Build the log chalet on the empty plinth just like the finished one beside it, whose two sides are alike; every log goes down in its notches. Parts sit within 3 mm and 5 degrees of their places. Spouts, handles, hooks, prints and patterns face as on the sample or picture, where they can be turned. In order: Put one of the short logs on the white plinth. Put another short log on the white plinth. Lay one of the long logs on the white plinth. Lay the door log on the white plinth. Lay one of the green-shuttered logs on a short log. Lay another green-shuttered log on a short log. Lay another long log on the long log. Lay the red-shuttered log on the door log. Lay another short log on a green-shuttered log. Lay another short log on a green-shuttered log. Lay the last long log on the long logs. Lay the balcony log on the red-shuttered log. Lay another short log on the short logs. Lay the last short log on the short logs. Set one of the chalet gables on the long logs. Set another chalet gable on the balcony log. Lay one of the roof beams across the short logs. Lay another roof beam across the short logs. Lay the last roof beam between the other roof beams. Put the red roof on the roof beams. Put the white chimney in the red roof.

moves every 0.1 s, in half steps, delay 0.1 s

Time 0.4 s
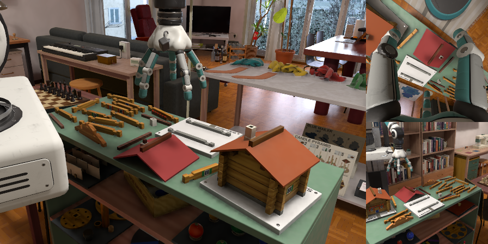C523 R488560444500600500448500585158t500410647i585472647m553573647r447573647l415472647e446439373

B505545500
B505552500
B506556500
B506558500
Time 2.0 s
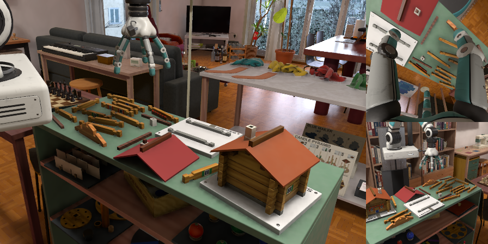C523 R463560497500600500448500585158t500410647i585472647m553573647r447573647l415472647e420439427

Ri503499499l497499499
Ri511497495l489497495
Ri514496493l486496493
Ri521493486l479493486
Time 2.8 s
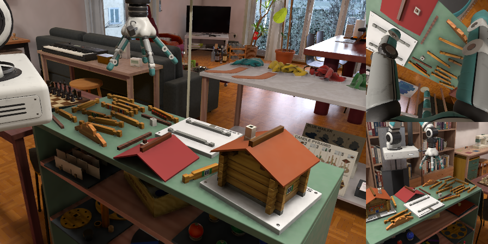C523 R463561497500600500448500585158t500410647i611464631m553573647r447573647l389464631e420439427

Rt500501500
R493502503t500504500m498497500r502497500
R486506509t500507500m496494500r504494500
R481508515500498500500t500510500m494492500r506492500
R476510518500496500500t500511500m494491500r506491500
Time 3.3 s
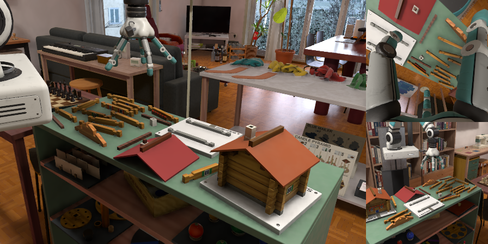C523 R461561499500600500448500585153t500416647i610464631m550568647r450568647l390464631e420439428

R469512524500494500500t500509500m494491500r506491500
R461516531500492500500t500506500m494491500r506491500
R459518535502490500500t500505500m493491500r507491500
R456518538502490500500t500505500m493491500r507491500
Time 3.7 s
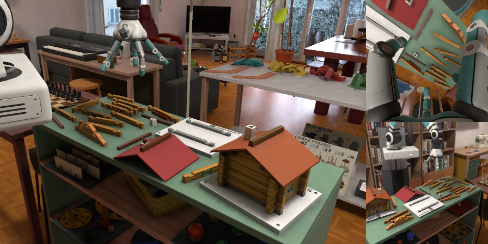C523 R454564506500600499443501582128t500427647i610464631m542558647r458558647l390464631e419441432

R456520538500490500500t500506500m493491500r507491500
R454520538500488500500t500507500m494491500r507491500
R454518538502488500500t500508500m493491500r507491500
R453518540502490500500t500509500m493491500r507491500
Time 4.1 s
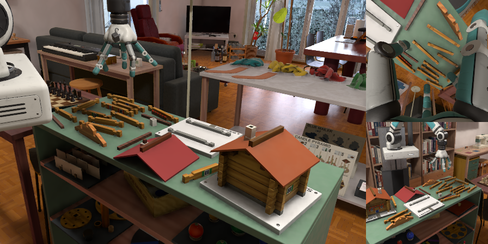C523 R443569516500600499436501577103t500435647i611464631m533546647r467546647l390464631e417445440

R453520540502490500500t500509500m493491500r507491500
R453520540502488500500t500508500m493490500r507490500
R454518538500488500500t500508500m493490500r507490500
R454518538500490500500t500509500m493490500r507490500
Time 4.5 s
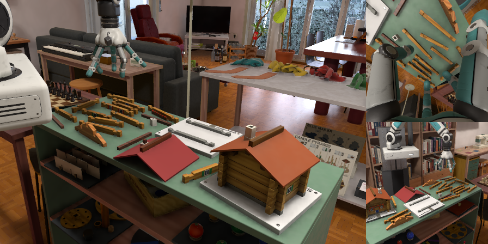C523 R434572524500600500430500572081t500445647i611464631m526536647r474536647l390464631e414448445

R453520540502490500500t500511500m493490500r507490500
R453520540502488500500t500511500m493490500r507490500
R454520538500488500500t500511499m493490499r507490499
R454518538500490500500t500511499m493490499r507490499
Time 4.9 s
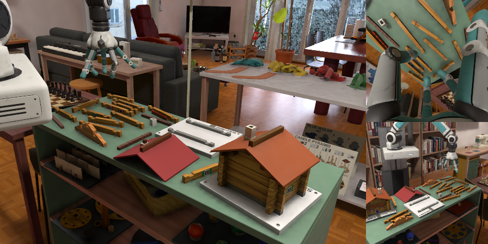C523 R423577535501600499424501565051t500459647i611464631m517524647r483524647l390464631e410454454

R455518540502490500500t500511500m496495500r504495500
R453518540502488500500t500512500m497496500r503496500
R454520538502488502500t500511500
R454518538502490502500t500507499
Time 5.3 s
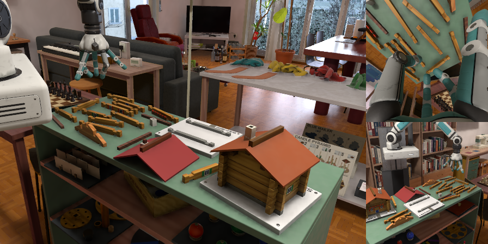C523 R413581544500600500419500558031t500473647i611464631m513518647r487518647l389464631e406460461

R456518538502490500500t500506497i501500499m495493497r505493497l499500499
R458518537500490500500t500501500i502499498m500499500r500499500l498499498
R461518531500490500500t500503501
R466516528502492500500t500501502m502503501r498503501
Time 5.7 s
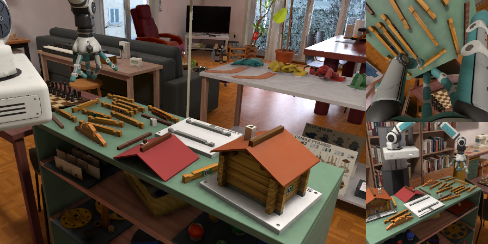C523 R405584552500600499415500553023t500477645i610464632m511514646r490514646l390464632e403466466

R471512523502494500500t500501499m499499499r501499499
R474512519500496500500t500501500m500501500r500501500
R481512515500496500500
R486510509
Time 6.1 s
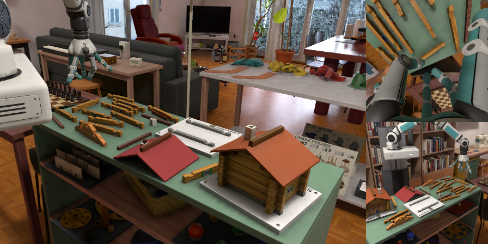C523 R399587557500600499413500549024t500479646i612464630m511515646r489515646l389464630e400472470

R489506506
R491508504
hold
R498502500
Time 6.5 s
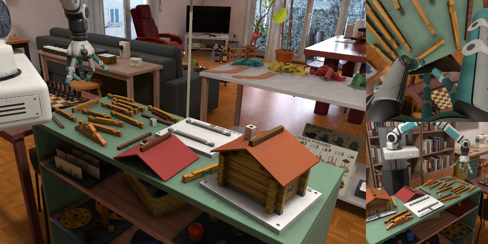C523 R397589559500600500412500548025t500479646i612464630m512516646r488516646l389464630e399475471

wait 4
R499500496
R499500494
hold
R501500496
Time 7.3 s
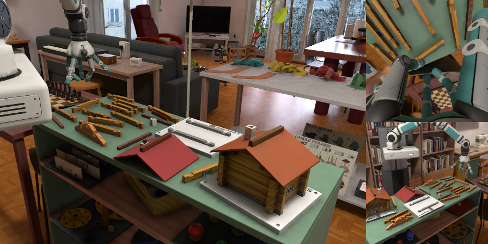C523 R397589559500600500412500548025t500479646i612464630m512516646r488516646l389464630e399475471

hold
hold
R499502496
R499512496e498510500
R498528498e498526500
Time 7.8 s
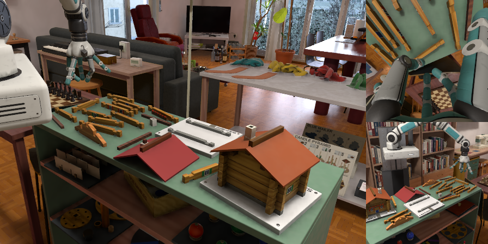C523 R397589559500600500412500548025t500479646i612464630m512516646r488516646l389464630e399475471

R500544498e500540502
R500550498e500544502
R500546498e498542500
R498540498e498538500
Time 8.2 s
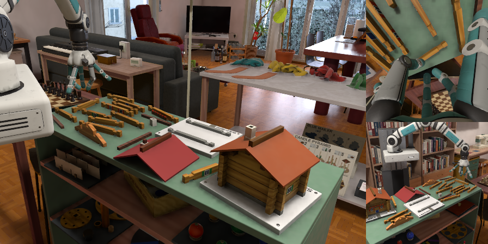C523 R397600559500600500412500548025t500479646i612464630m512516646r488516646l389464630e399485472

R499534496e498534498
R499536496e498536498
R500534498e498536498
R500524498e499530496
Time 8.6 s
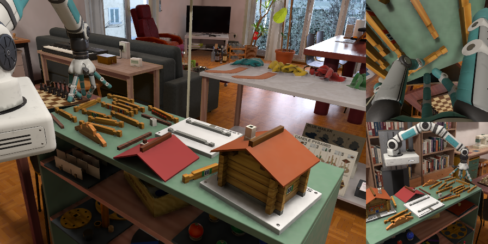C523 R397607559500600500412500548025t500479646i612464630m512516646r488516646l389464630e399491472

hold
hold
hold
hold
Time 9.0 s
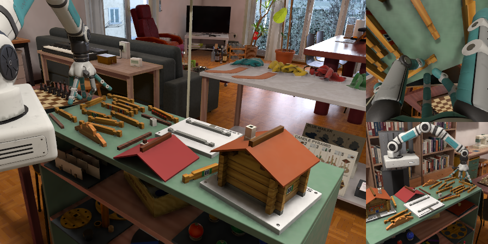C523 R397609559500600500412500548025t500479646i612464630m512516646r488516646l389464630e399494471

hold
R505498507
R510496520
R516498532500498500500
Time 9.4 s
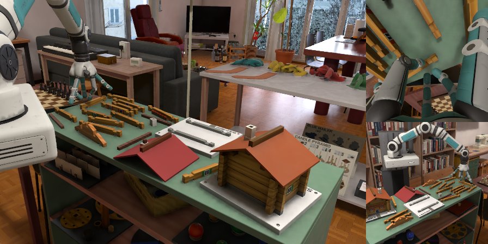C523 R398609560500600500413500548025t500479646i612464630m512516646r488516646l389464630e399495472

R519502540
R517504538
R515504529
R511506518
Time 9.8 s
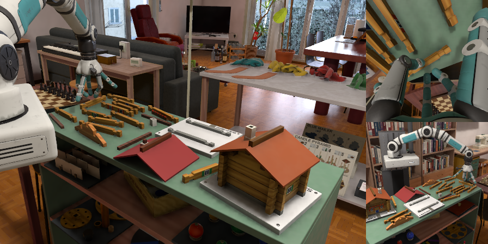C523 R402609569500600499412500548025t500479646i612464630m512516646r488516646l389464630e401503476

R506508509
hold
hold
R498500498
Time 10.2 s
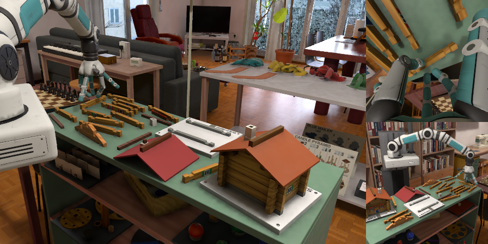C523 R403610571500600500412500548025t500479646i612464630m512516646r488516646l389464630e402507477

hold
R498504498
R499512496
R499520496
R498522498
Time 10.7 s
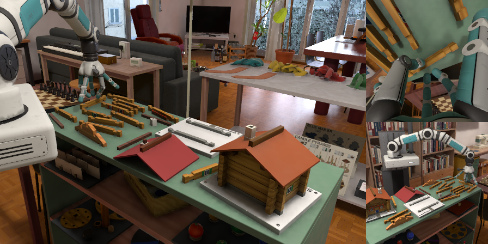C523 R403612571500600500412500548025t500479646i612464630m512516646r488516646l389464630e402509478

R500520498t500501500m499499500r500499500
R500514498t500505500m498497500r502496500
R500506498
Rt500505500m497496500r503496500
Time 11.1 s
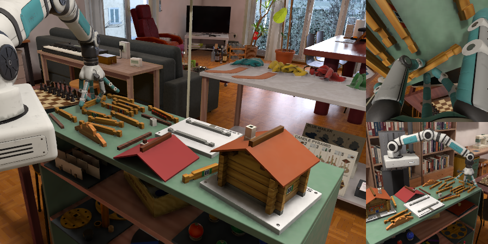C523 R403615571500600500412500548023t500481646i612464630m511516646r489515646l389464630e402510478

R499500496t500505500m497496500r503496500
Rm497496500r503497500
Rt500504498m498497498r502497498
R500498498t500513492i498501501m494491493r507490493l502501501
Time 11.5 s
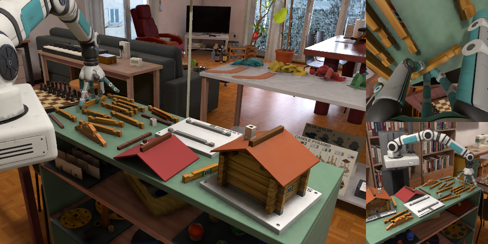C523 R403615571500600500412500548014t500486647i612464630m509512647r491512647l389464630e402510478

R500486498t500518488i495502505m492487490r509487490l505502504
R503470494t500515490i493502506m493489492r507489492l507502506
R518452483t500517490i494502505m493488493r507487492l506502505
R539448469t500517489i494502504m493487492r507486491
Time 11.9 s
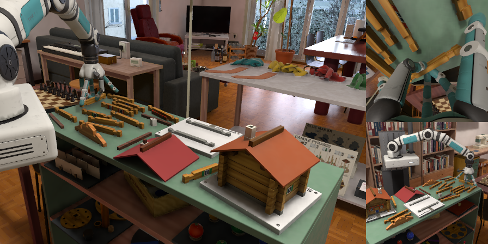C523 R403612571500600500412500548010t500487646i607465635m507511645r493511645l395466637e402508478

R564462454502502500500t500518488m492487491l503501502
R581482442i497501502
R588494438500504500500t500518489i494502503m493487492
R590498438t500517489i493502504l502501501
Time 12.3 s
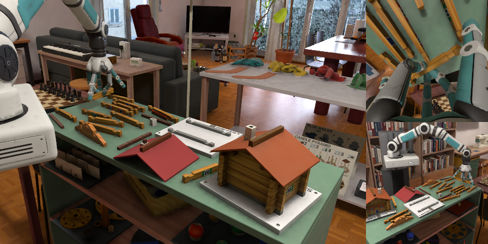C523 R416604562500600501413499548010t500487646i600467639m507511645r493511646l400467640e408495471

R590500438498504498500m494487492r507486491l503501502
R588498438i494502503l504501502
R588498438498504500500r506486492l504501502
R588498436500504500500
